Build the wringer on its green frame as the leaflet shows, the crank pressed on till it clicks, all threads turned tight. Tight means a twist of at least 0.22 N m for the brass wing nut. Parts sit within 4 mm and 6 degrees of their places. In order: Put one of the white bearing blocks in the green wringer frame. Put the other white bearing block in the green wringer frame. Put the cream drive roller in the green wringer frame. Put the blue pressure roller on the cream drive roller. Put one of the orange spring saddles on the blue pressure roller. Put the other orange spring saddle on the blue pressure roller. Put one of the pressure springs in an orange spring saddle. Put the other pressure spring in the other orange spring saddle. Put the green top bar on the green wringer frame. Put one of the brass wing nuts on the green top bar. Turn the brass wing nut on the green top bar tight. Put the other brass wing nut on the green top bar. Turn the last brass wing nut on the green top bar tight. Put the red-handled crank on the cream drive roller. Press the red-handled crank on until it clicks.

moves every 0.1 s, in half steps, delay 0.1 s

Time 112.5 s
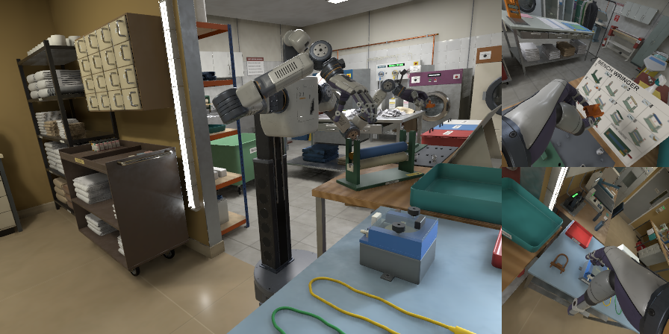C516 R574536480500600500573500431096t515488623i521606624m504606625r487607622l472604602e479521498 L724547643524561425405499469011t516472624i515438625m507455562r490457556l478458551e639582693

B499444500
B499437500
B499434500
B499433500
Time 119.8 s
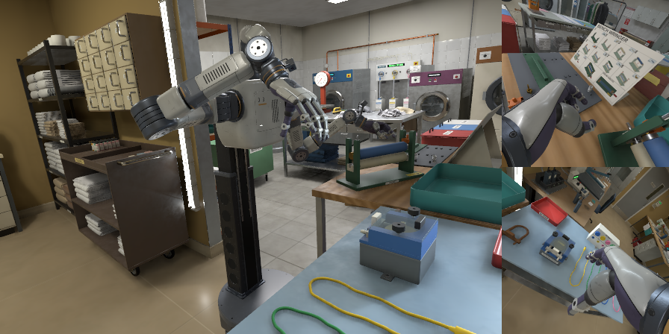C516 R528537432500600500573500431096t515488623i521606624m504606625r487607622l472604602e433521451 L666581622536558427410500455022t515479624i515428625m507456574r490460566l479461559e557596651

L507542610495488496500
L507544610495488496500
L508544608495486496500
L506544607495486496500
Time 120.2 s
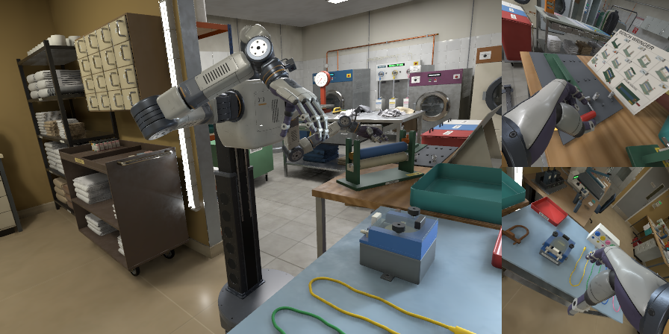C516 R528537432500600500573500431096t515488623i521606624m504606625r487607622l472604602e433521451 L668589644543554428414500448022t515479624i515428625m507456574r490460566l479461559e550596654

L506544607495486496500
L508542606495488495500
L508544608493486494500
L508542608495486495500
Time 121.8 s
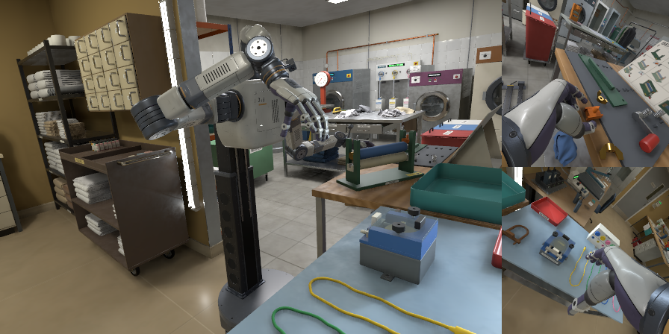C516 R528537432500600500573500431096t515488623i521606624m504606625r487607622l472604602e433521451 L673612676557546432423501436026t515482624i515425626m507456574r490460566l479461559e555595654

hold
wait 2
Lt500495500i500506500
L500500500
Lt500495500i500506500
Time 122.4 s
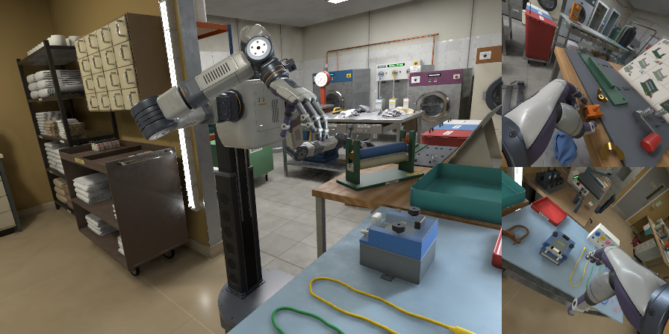C516 R528537432500600500573500431096t515488623i521606624m504606625r487607622l472604602e433521451 L674613675557546432423501436025t515481624i515426626m507456574r490460566l479461559e555595653

Lt500496500i500506500
Lt500496500i500506500
Lt500496500i500506500
Lt500496500i500507500
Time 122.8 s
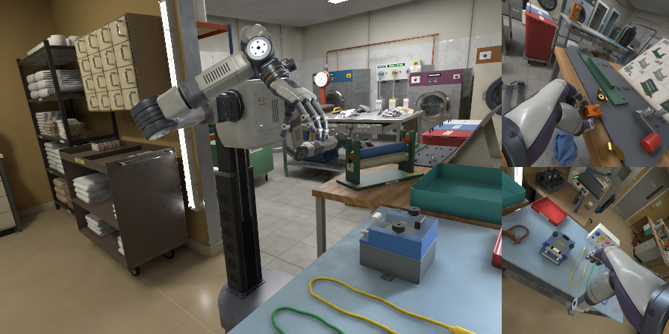C516 R528537432500600500573500431096t515488623i521606624m504606625r487607622l472604602e433521451 L674613675557546432423501436015t515475624i515434626m507456574r490460566l479461559e555595653

Lt500497499i500505498
Lt501489497i502512496m500500498r500499498l500500499
Lt501480494i503519493m500500497r500500497l501500497
L500494500t502477493i504520493m500500497r500500497
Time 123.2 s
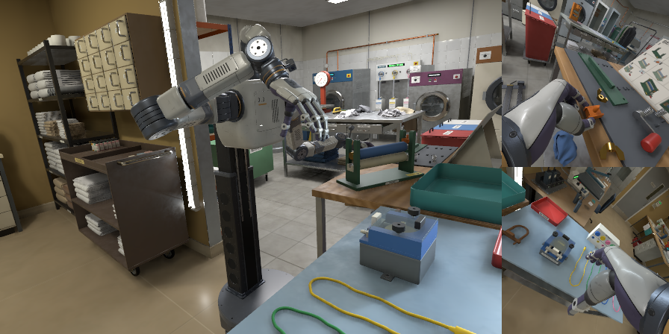C516 R528537432500600500573500431096t515488623i521606624m504606625r487607622l472604602e433521451 L674613675557546432423501436012t515474624i515437625m507456574r490460565l479461559e555595653

L500482500i504521492m500500497r500500497l501499497
L500464500m500500497r500500497
L500446500m500500497r500500497l500500498
L500450500500502500500m500500497r500500497l500500498
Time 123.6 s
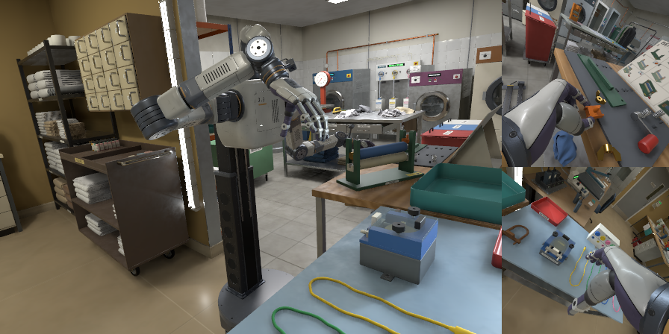C516 R528537432500600500573500431096t515488623i521606624m504606625r487607622l472604602e433521451 L674610675557546432423501436011t515472624i517438626m507456569r490460561l479460555e555595654

L500472500
Lm500500497r500499497l500499498
hold
Lt504479493m500500497l500499498
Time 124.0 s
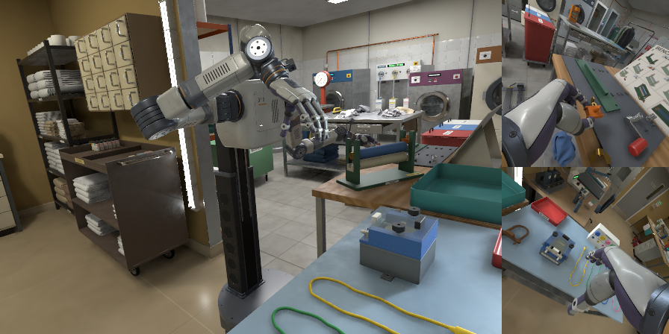C516 R528537432500600500573500431096t515488623i521606624m504606625r487607622l472604602e433521451 L674603675557546432423501436011t515472624i517438626m507456566r490459558l479460553e555593656

L499494496
L493462479501504502500m500499498r499499499l500499499
L488426459501510502500
L487402449503512505500
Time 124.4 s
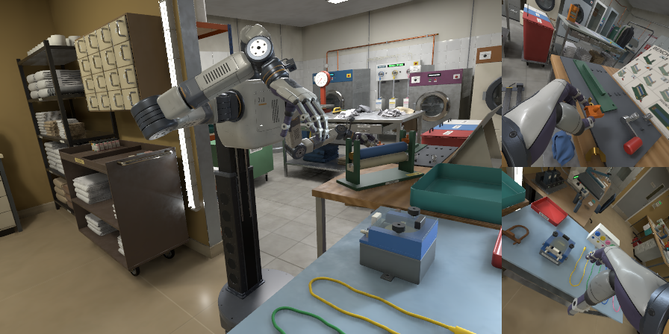C516 R528537432500600500573500431096t515488623i521606624m504606625r487607622l472604602e433521451 L673598673555547431422500438011t516472624i517438626m507455563r490459556l478459551e554593657

L488400447503512505500r500498499
L487402449503512505500
L487404449501514504500
L488402447501514502500
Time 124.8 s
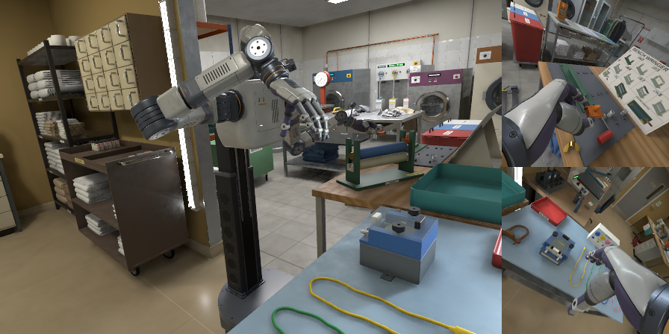C516 R528537432500600500573500431096t515488623i521606624m504606625r487607622l472604602e433521451 L670579662548550428417499444011t516472624i517438626m507455563r490457556l478458551e553589663

L488402447503514503500
L486402446503514505500
L487406451503512505500
L492440469501508502500
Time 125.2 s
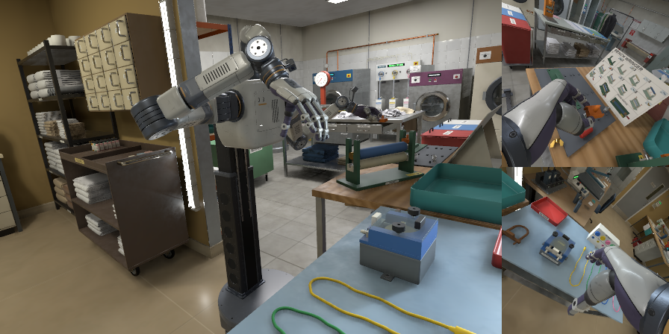C516 R528537432500600500573500431096t515488623i521606624m504606625r487607622l472604602e433521451 L667559651539553425412497452011t516472624i517438626m507455563r490457555l478458551e558583669

L497476487
hold
hold
Lt504479493
hold
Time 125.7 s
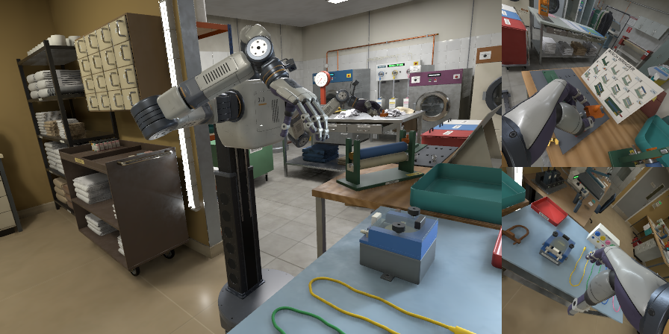C516 R528537432500600500573500431096t515488623i521606624m504606625r487607622l472604602e433521451 L667554648537553424411497454011t516472624i517438626m507455563r490457555l478458551e561580671

hold
B500495500
B500485500
B500473500
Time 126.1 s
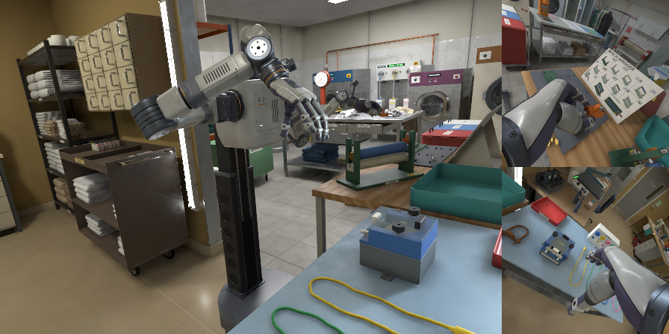C516 R527536432500600500573500431096t515488623i521606624m504606625r487607622l472604602e433521450 L667554648537553424411497454011t517472624i517438626m507455563r490457555l478458551e561580671

B499462500
B499453500
B499444499
B499438499
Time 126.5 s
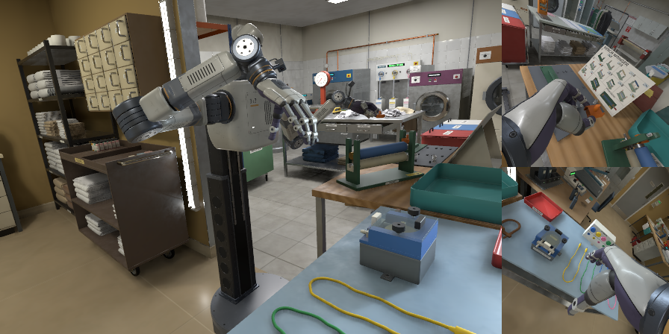C516 R517537421500600500573500431096t515488623i521606624m504606625r487607622l472604602e423521440 L656554638537553424411497454011t517472624i517438626m507455563r490457555l478458551e551580660

B499434500
B499431500
B499430500
B499432499
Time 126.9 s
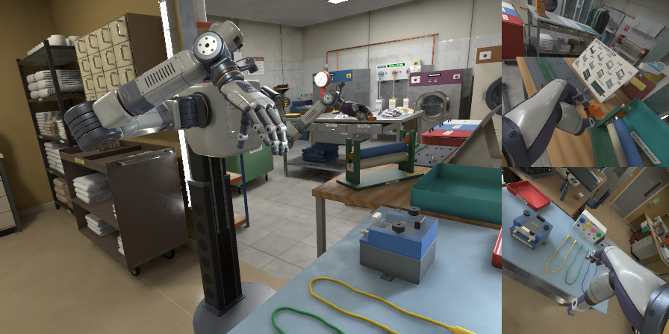C516 R498537401500600500573500431096t515488623i521606624m504606625r487607622l472604602e403521420 L637554618537553424411497454011t517472624i517438626m507455563r490457555l478458551e532580641

B499435499
B499439500
B499446500
B500454500
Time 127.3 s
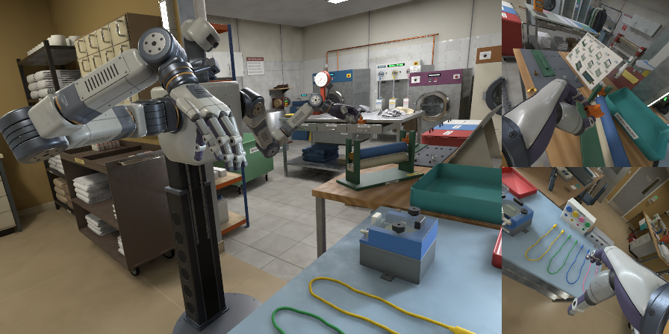C516 R478537381500600500573500431096t515488623i521606624m504606625r487607622l472604602e384521401 L618554597537553424411497455011t517472624i517438626m507455563r490457555l478458551e513580621

B500464500
B499474500
B500485500
hold
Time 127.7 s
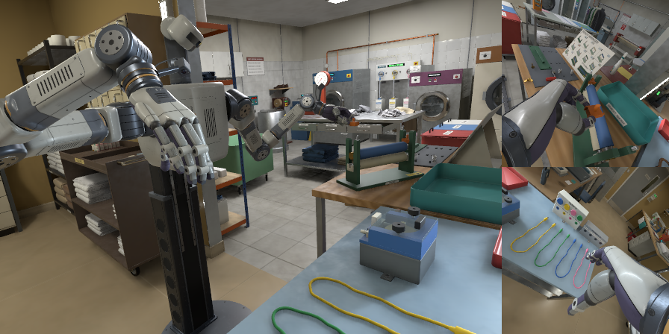C516 R467537369500600500573500431096t515488623i521606624m504606625r487607622l472604602e372521389 L606553585537553424411497454011t517472624i517438626m507455563r490457555l478458551e501580609

hold
hold
hold
hold
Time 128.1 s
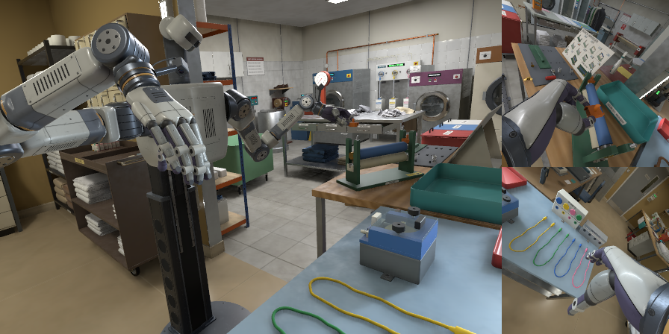C516 R467537369500600500573500431096t515488623i521606624m504606625r487607622l472604602e372521388 L606554585537553424411497455011t517472624i517438626m507455563r490457555l478458551e501580608

hold
hold
hold
hold
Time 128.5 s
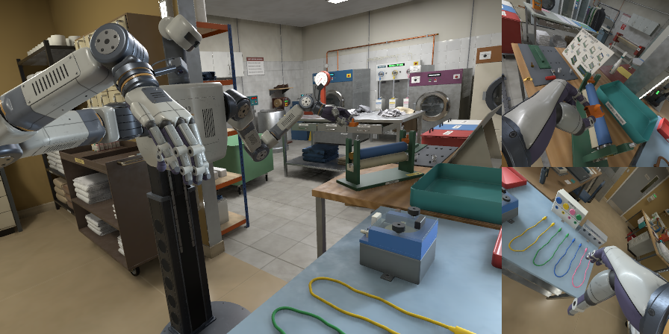C516 R466537368500600500573500431096t515488623i521606624m504606625r487607622l472604602e372521388 L606554584537553424411497455011t517472624i517438626m507455563r490457555l478458551e501580608

hold
L488502461502504501500
L476504423503510503500
L469506402503512503500
